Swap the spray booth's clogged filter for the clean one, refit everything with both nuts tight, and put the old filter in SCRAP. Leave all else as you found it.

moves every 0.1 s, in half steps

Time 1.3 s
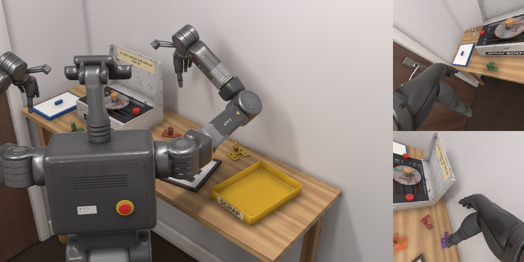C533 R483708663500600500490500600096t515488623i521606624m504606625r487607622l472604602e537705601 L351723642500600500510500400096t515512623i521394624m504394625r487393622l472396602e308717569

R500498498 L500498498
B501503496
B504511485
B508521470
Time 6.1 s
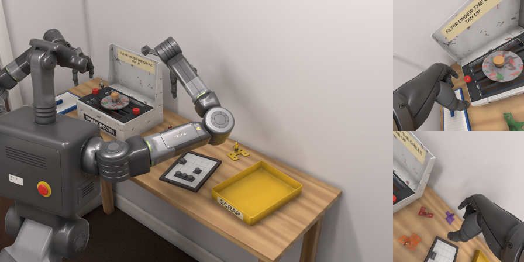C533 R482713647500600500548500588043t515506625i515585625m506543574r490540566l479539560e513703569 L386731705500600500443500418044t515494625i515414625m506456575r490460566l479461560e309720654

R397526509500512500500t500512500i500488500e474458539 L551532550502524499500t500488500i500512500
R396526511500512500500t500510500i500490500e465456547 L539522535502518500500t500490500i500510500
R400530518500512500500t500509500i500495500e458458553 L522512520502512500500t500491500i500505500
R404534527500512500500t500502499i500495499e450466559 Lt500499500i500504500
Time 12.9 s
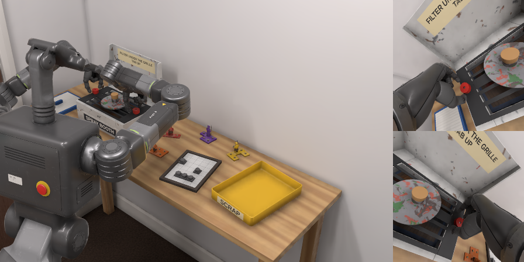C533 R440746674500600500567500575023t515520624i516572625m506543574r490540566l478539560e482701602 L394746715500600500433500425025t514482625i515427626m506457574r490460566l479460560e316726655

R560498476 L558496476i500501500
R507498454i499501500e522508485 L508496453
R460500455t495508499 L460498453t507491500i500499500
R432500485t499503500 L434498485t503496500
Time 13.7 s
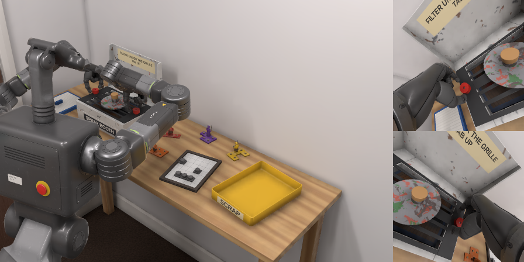C533 R440746674500600500567500575024t516519624i515573626m506543574r490540566l478539560e483701602 L394746716500600500433500425025t514482625i515427625m506457574r490460566l479460560e317727655

R558498476i500499500 L556494475i500501500
R507498454t496504500 L508496453t504494500e479502495
R460498455t495508500i500501500 L460496453t507491500i500499500
R434496485 L434498485t502496499
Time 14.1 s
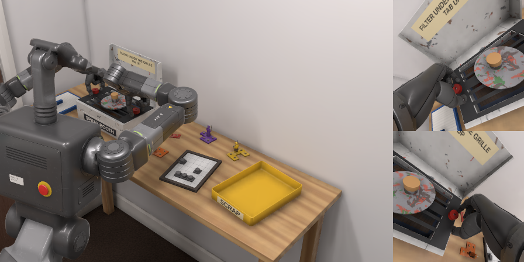C533 R440746666500600500567500574024t515520625i515575626m506543574r490540566l478539560e487701599 L393746708500600501433500425023t516479625i515426625m506457574r490460566l479460560e315727654

R444496517t500501500 L444498519t500499500
R494498540i501494500 L493500542t499501500i499505500
R543498540i501491499 L543498540i500508499
R569498511t500499500i500496500 L570496510i500503500
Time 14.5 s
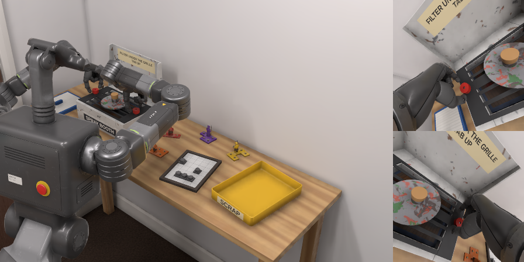C533 R440746674500600500567500575024t516519625i515573625m506543574r490540566l478539560e483701602 L394746715500600500433500425025t514482624i515427625m506457574r490460566l479460560e316726655

R558498476i500499500 L556496475
R507498454t496504499i500501500 L506496452t505494500i500499500
R460500455t495508499 L459498452t507490500
R432498483 L434498485t502496500
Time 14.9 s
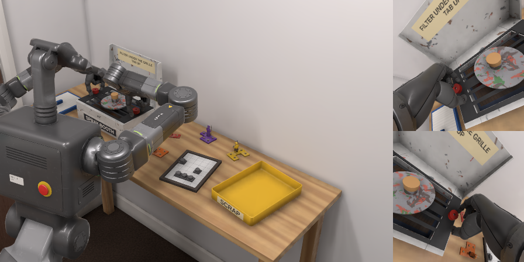C533 R440746666500600500567500574024t515520624i515575626m506543574r490540566l478539560e487701599 L393746708500600501433500425023t516479624i515425625m506457574r490460566l479460560e315727654

R444496517t500501500 L444498519t500499500
R493498542i501494499 L493500544t499501500i499505500
R541498541i501491499e507510498 L543500542i499508500
R569498511 L570496510i500503500e559490519
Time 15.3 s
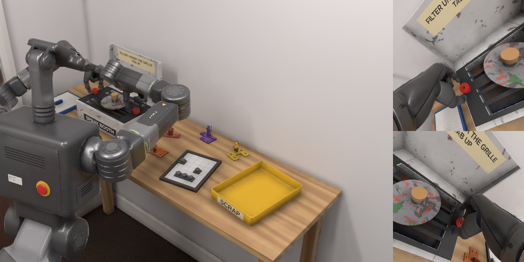C533 R440746674500600500567500575024t516520625i515573625m506543574r490540566l478539560e483701602 L394746715500600500433500425025t514482625i515427626m506457574r490460566l479460560e317727655

R558498476i500499500 L556494475i500501500
R508498453 L506494452
R460500453t494508499i500501500 L460498453t507491500
R434498485 L434500485
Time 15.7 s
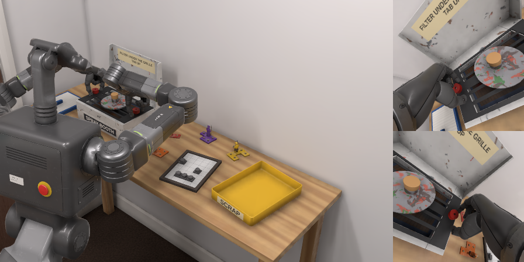C533 R440746666500600500567500574024t514520624i515575625m506543574r490540566l478539560e487701599 L393746708500600501433500425024t515480625i515426626m506457574r490460566l479460560e315727654

R446496519t500501500 L446498519t500499500
R494498540t501500500i501494500 L493500542
R542498539i501491500 L543498542i500507499
R567498511i500496500 L568496509
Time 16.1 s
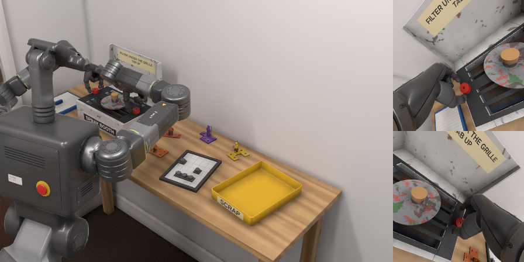C533 R440746674500600500567500575024t516519624i515573625m506543574r490540566l478539560e483701602 L394746716500600500433500425025t513482625i515427625m506457574r490460566l479460560e317726655

R557498479i500499500 L557496477i500501500
R513498472i500501500 L512496470t505494500i500499500
R473498483t495508499 L473496483t508490500
R464498495t497506499 L462498494t505493499
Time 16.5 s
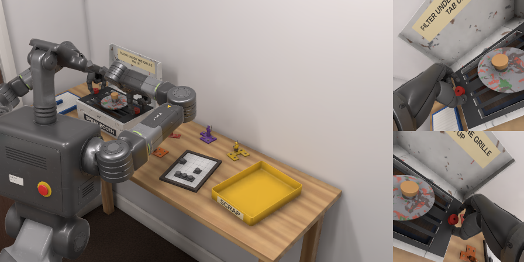C533 R441746670500600500567500575023t515521624i515573625m506543574r490540566l478539560e486701600 L394746712500600500433500425023t516479625i515427625m506457574r490460566l479460560e317727655

R480498497t500501500 Lt501499500
Lt499501500
Lt498502500
L503496497
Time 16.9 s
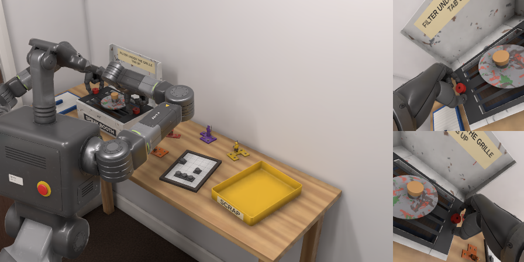C533 R440746670500600500567500574023t515521624i515573625m506543574r490540566l478539560e485701601 L393746711500600500433500425023t515479624i515426625m506457574r490460566l479460560e316727654

hold
hold
R499498498 L498498500
hold
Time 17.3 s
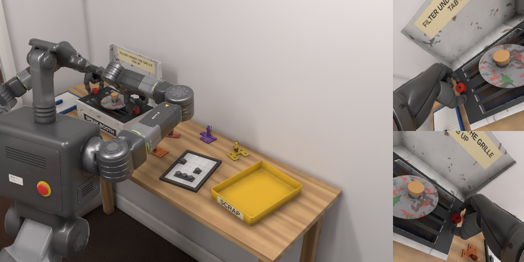C533 R440746670500600500567500575023t515521624i515573625m506543574r490540566l478539560e485701601 L393746712500600500433500425023t515480624i515426625m506457574r490460566l479460560e316727654

R500498498
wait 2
R497498481 L495496478
R488498468 L488496466
R473496485 L470496486
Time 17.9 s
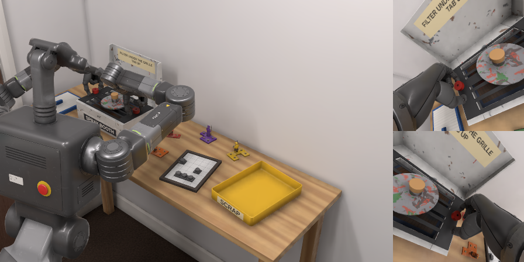C533 R439746667500600500567500575025t515521624i515577626m506543574r490540566l478539560e486701600 L392746709500600500434500425025t515480624i515422626m506457574r490460566l479460560e313727653

R465496516 L465496518i500505500
R497498536i501491499 L498498539i500509499
R542498539i501490499 L543498540i500509499e559488521
R569498513i500496500 L569498511i500503500e559490519
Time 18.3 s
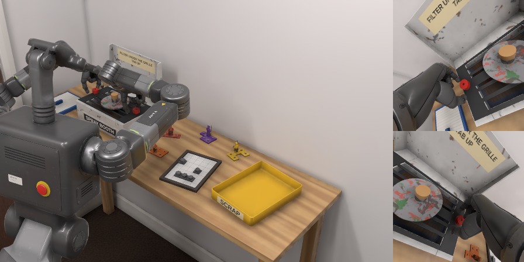C533 R438746673500600500567500575022t515521624i515572625m506543574r490540566l478539560e483700602 L392746715500600500433500425023t515480624i515427625m506457574r490460566l479460560e316726655

R559498480i500500501 L557496477i500500501
R507498454 L506496454i500499500
R458498454t495508499i500501500e490506508 L459498452t507491500
R432498485 L434498485t503496500
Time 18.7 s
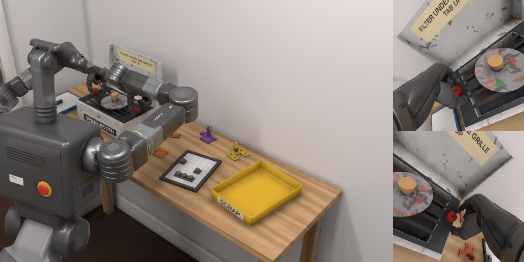C533 R441746667499600500567500574023t515520624i515573626m506543574r490540566l478539560e487701599 L394746708500600501433500425024t515480624i515427625m506457574r490460566l479460560e314727654

R444498519t500501500 L446498519t500499500
R494498540 L493500544
R543498540i501491499 L541498541i500508500
R569498511t500499500i500497499 L568496509i500502500
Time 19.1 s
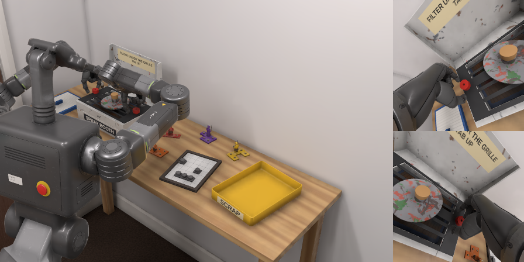C533 R438746673500600500567500575022t515521624i515574625m506543574r490540566l478539560e483701602 L392746715501600500433500425023t515479624i515427625m506457574r490460566l479460560e316726655

R556498475i500499500 L558496476
R507498454t496504500 L508496453
R460498455t495508499 L460496453t508491500
R434498483 L432496485t503496500
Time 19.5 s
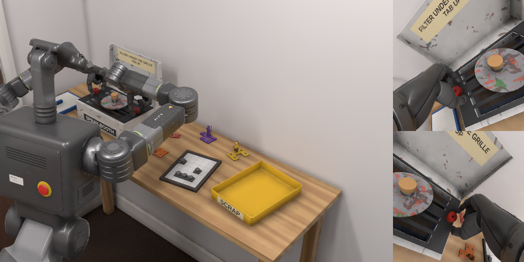C533 R441746667499600500567500574023t515520624i515573625m506543574r490540566l478539560e487701599 L395746708500600501433500425023t515480624i515427625m506457574r490460566l479460560e315727654

R444496519t500501500 L444498519t501499500
R494498540 L493500542t499501500
R542500539i502491499 L543500540i500508499
R569498511i500497500 L570496510i500502500e559490519
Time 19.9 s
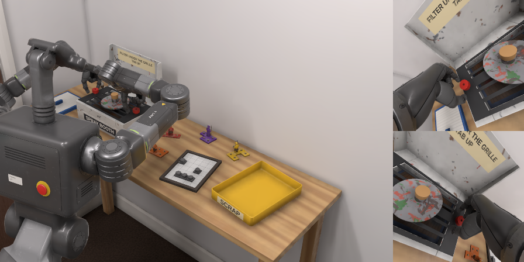C533 R438746673500600500567500575022t515521624i515573625m506543574r490540566l478539560e483701602 L392746715501600500433500425023t515479624i515427625m506457574r490460566l479460560e317727655

R558498476i499500500 L555496477
R507498454i499501500 L506496454t505494500i500499500
R460498455t495508499 L459496452t507490500
R432498485t498503500 L432498483t503496500
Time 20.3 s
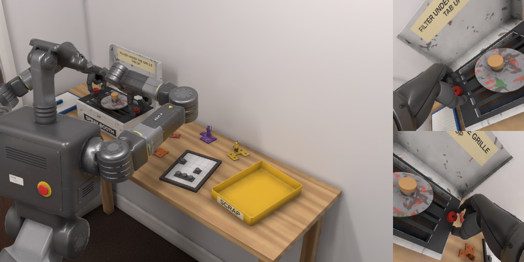C533 R441746667499600500567500574023t515520624i515573625m506543574r490540566l478539560e487701599 L394746708500600501433500425023t515480625i515427625m506457574r490460566l479460560e315727654

R444496519t500501500 L444498519t500499500
R494498540t501499500i502494500 L495500542t499501500i499506500
R544498538i502491500 L543498542i500508500
R570498510i501496500 L570496510i500503500
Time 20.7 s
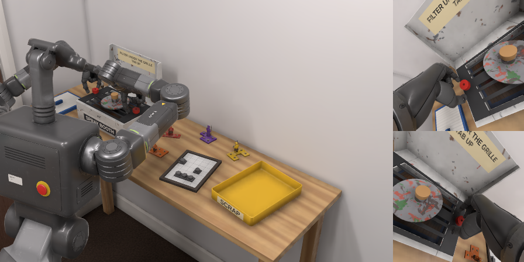C533 R438746673500600500567500575023t515520624i515574626m506543574r490540566l478539560e483700602 L392746715501600500433500425023t515479625i515426626m506457574r490460566l479460560e316726655

R558498476i500499500e542510474 L556496475i500501500
R507498456t496505500i500501500 L506496452
R460500455t495508499 L460496453t507491500i500499500
R432498485t498503500 L434498485t503496500
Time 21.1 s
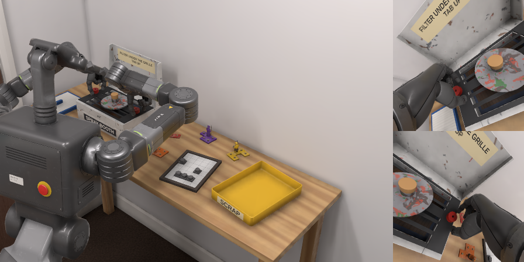C533 R441746667499600500567500574023t515520624i516573626m506543574r490540566l478539560e487701599 L394745708500600501433500425024t515480625i515427626m506457574r490460566l479460560e315727654

R444496519 L446500519t500499500
R494498540t501499500i501494499 L493500544i499506499
R543498540i501491499 L543498540i499508499
R569498511i500497500 L570496510i500503500
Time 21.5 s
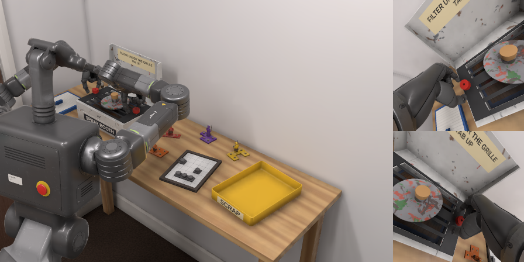C533 R438746673500600500567500575023t515520624i515573625m506543574r490540566l478539560e483701602 L392746715501600500433500425023t515479625i515427625m506457574r490460566l479460560e317727655

R558498476 L556496475i500501500e529496509
R507498454 L506496452i500499500
R458498456t497508499i499500500 L458496454t505491499
R432498485t499503500 L434498485t502497499
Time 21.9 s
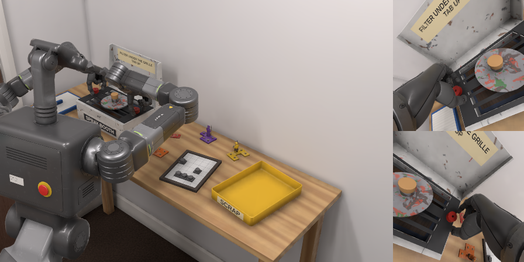C533 R441746667499600500567500574023t515520624i515573626m506543574r490540566l478539560e487701599 L394746708500600501433500425023t515480625i515427625m506457574r490460566l479460560e314727654

R444496517 L446498519t501500500
R494500538i502494499 L496502540t499501500i500506499
R546500539i502492499 L546500539t499501500i500507499
R572498510 L572496510i500502500
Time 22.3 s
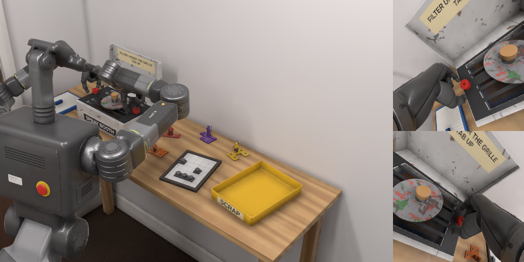C533 R438746673500600500567500575023t515521624i515573625m506543574r490540566l478539560e483701602 L392746715501600500433500425023t515479624i515427625m506457574r490460566l479460560e316726655

R559498480i499500500 L559496478
R511498474 L512496470
R469498486t500508499 L469498484t504490500
R458498493 L457498497t501496500
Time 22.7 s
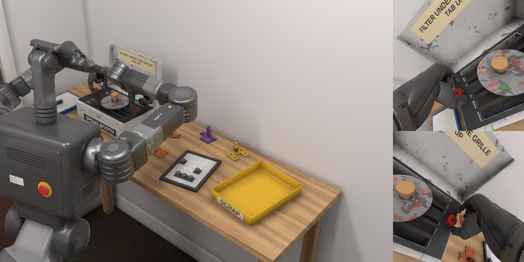C533 R442746670499600500567500575023t515520624i515573625m506543574r490540566l478539560e486701600 L396746711500600500433500425024t515480624i515427625m506457574r490460566l479460560e317727655

Rt500501500 Lt500499500
Rt500499500 Lt500501500
hold
hold
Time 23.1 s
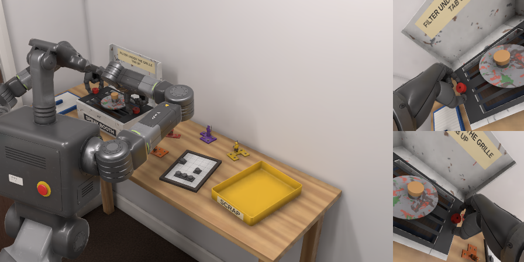C533 R440746670500600500567500575022t515521624i515573625m506543574r490540566l478539560e485700601 L393746712500600500433500425023t515479624i515427625m506457574r490460566l479460560e316727655

hold
Rt500504500i500496500 L499498498t500495500i500504500
hold
Rt500504500i500496500 Li500505500
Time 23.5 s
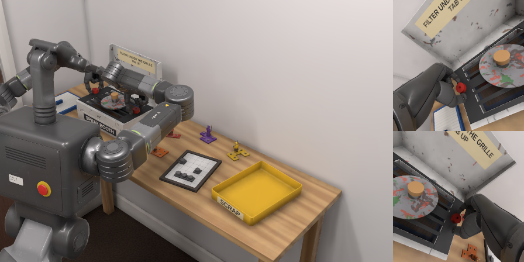C533 R440746670500600500567500575019t515523624i515571625m506543574r490540566l478539560e485700601 L393746712500600500433500425018t515476624i515429625m506457574r490460566l479460560e315727655

Rt500504500i500496500 Lt500496500i500505500
Ri500496500 Lt500496500i500505500
R500498498t500503500i500496500 Lt500496500i500505500
Rt500504500i500496500 Lt500501500i500501500
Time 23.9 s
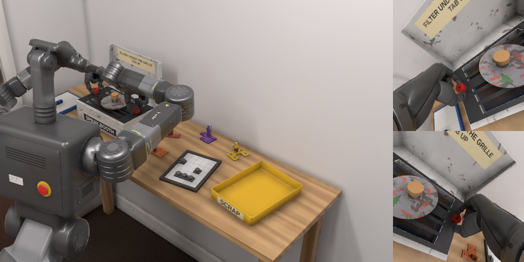C533 R440746670500600500567500575013t515527624i515567625m506543574r490540566l478539560e485700601 L393746712500600500433500425012t515472625i515434626m506457574r490460566l479460560e315727655

Ri500495500 Lt500496499i501505499m500500499r500500499l500500499
Rt500501500i500498500 Lt500490497i501510497m500500497r500500497l500500497
Rt501506498i501493498m500500499r500500498l501500499 Lt501487496i502512496l501500497
Rt501510497i502488496m500500497r500500497l501500497 Lt501488497m500500497r500500497
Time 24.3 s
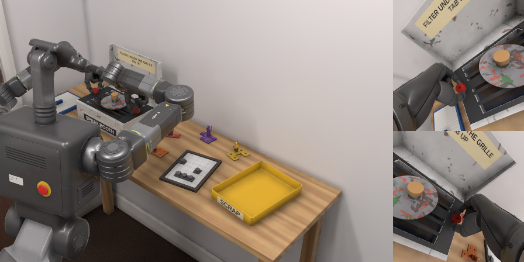C533 R440746670500600500567500575011t515529624i515566626m506543574r490540566l479539559e485700601 L393746712500600500433500425011t515471624i515435625m506457572r490460564l479460557e315727655

Rt501512497i502487496r500500497 Lt501488497i502512497m500500497r500500497l501499498
R501496496500492500500t501512497m500500497r500500497l501500497 L500496498500492500500i501512497m500500497r500500497l500500498
R499492496500480500500m500500497r500500497 L500492498500480500500m500500497r500500497l500500498
R500492498500460500500m500500497r500500497l501501498 L501492496500462500500m500500497r500500497l500500498
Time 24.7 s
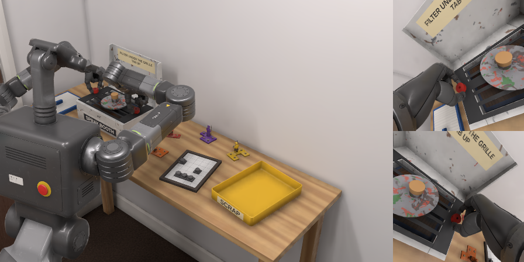C533 R440746670500600500562500579010t516530624i515566625m506543570r490540562l479539556e486700600 L393745712500600500438500421011t515471624i515435625m506456568r490460560l479460555e316727655

R500492498502440500500m500500497r500500497l500500498 L501494496500440500500e517492506
R500492498502428500500 L501496496500428500500m500500497r500499498l500499498
R499494498500426500500t497511497m500500497r500501497l500500498 L501494496502426500500
R500494498500440500500 L500494498502438500500
